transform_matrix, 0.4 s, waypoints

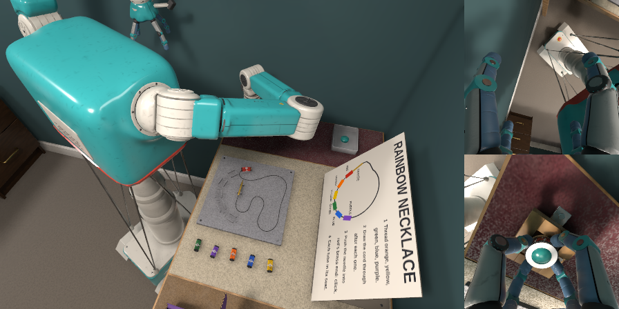R 415 -203 39, 1 0 -100, 25 -97 0, 37, tips 0 -25 122, 25 0 122, 0 26 122, -26 0 122. L 269 112 343, 0 0 -100, 0 -100 0, 126, tips 0 73 123, 73 0 123, 0 -73 123, -73 0 123. Base. Camera -220 -668 841, 45 41 -79, 64 -76 -3
right matrix: 0.969 0.246 0.011 0.415 0.246 -0.969 0.002 -0.203 0.011 0.001 -1.000 0.039; gripper: 0.037; thumb: 0.000 -0.025 0.122; index: 0.025 0.000 0.122; middle: 0.000 0.026 0.122; ring: -0.026 0.000 0.122
left matrix: 1.000 0.001 -0.001 0.269 0.001 -1.000 -0.002 0.112 -0.001 0.002 -1.000 0.343; gripper: 0.126; thumb: 0.000 0.073 0.123; index: 0.073 0.000 0.123; middle: 0.000 -0.073 0.123; ring: -0.073 0.000 0.123
base: 0.000 0.000 0.000

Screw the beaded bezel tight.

right matrix: 0.975 0.222 0.009 0.415 0.222 -0.975 0.001 -0.203 0.009 0.001 -1.000 0.047; gripper: 0.045; thumb: 0.000 -0.030 0.123; index: 0.029 0.000 0.123; middle: 0.000 0.030 0.123; ring: -0.030 0.000 0.123
left matrix: 1.000 0.001 0.000 0.268 0.001 -1.000 -0.001 0.112 0.000 0.001 -1.000 0.343
